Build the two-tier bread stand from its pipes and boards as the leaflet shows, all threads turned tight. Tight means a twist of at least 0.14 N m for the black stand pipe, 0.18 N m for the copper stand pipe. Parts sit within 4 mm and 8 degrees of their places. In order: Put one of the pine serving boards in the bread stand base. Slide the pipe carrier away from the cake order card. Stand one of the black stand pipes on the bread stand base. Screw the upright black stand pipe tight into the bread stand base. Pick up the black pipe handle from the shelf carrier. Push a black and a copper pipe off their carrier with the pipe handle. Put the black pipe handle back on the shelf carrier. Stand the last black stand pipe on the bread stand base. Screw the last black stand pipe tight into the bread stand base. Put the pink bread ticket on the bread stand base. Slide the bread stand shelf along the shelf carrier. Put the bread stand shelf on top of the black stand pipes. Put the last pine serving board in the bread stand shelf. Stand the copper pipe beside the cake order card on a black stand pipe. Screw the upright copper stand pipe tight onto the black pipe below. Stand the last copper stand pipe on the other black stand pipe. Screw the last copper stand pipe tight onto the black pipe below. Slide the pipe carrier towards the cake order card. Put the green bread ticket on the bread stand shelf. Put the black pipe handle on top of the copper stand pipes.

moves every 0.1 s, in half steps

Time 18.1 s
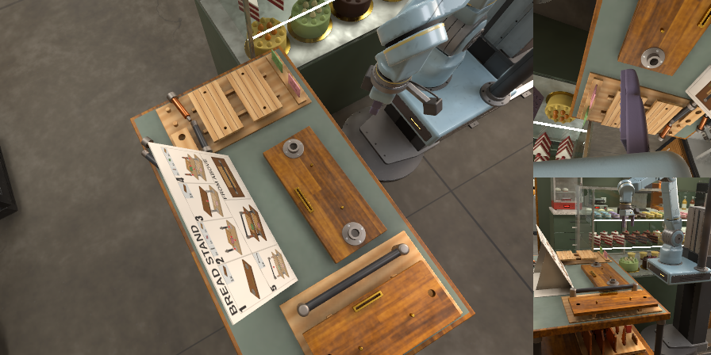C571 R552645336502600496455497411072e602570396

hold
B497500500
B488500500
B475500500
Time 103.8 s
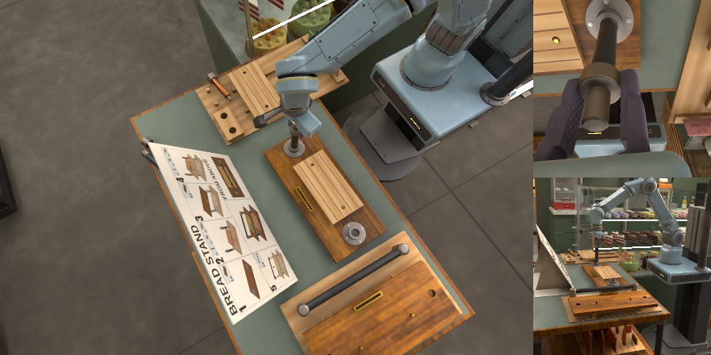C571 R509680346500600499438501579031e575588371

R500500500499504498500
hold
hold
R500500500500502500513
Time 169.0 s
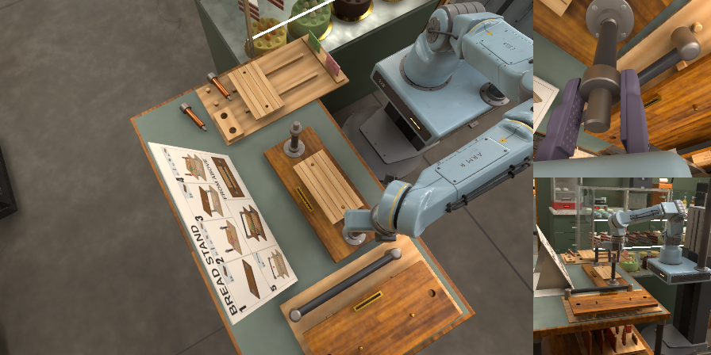C571 R553679278501600499599499490031e619618325

hold
hold
hold
R500500500500500500510
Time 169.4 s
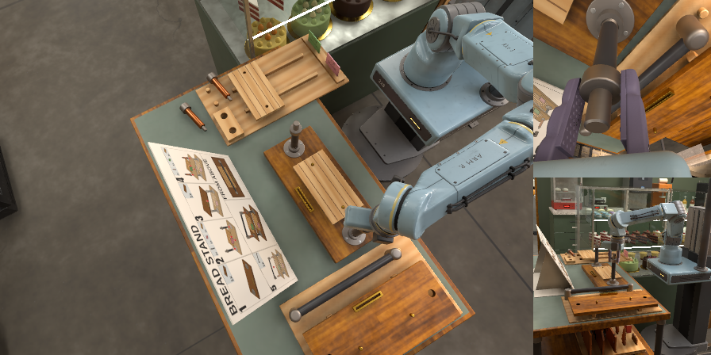C571 R553679277501600499598499481031e619618325

hold
hold
hold
R502500504501478502500
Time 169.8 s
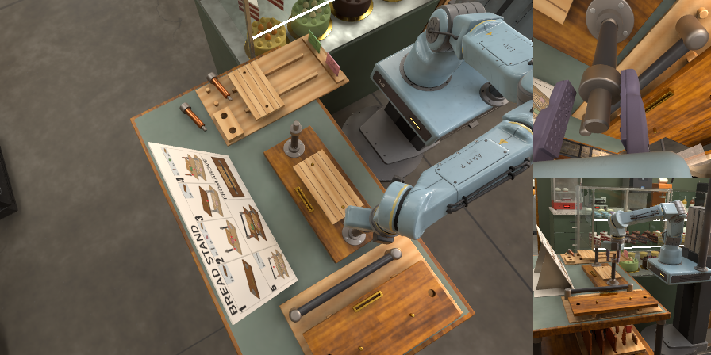C571 R553679277501600499599499484041e619618325

R504500509501442502500
R506500513500416500500
R500500515499406498500
R496498515500406500500
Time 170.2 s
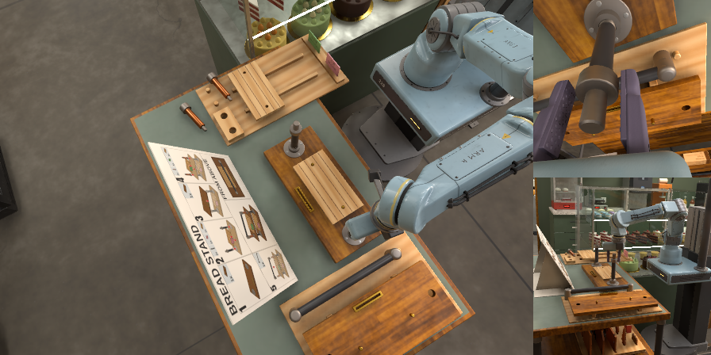C571 R554679280501600499590500544041e620616326

R491500515500406500500
R490500511500406500500
R487500510500406500500
R486500508500406500500
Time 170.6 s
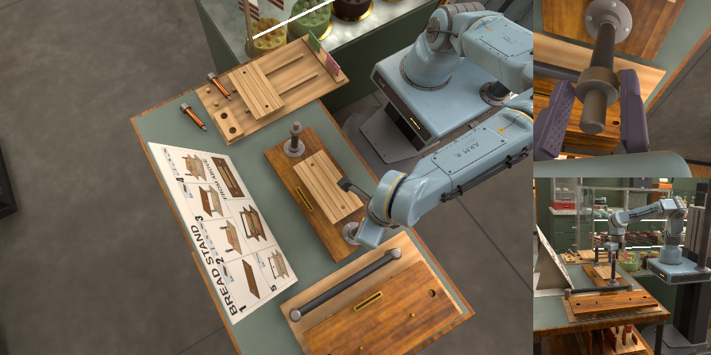C571 R551679283500600499539501592041e618614328

R485500505500402500500
R483500501500402500500
R482500499500400500500
R482498495500398500500
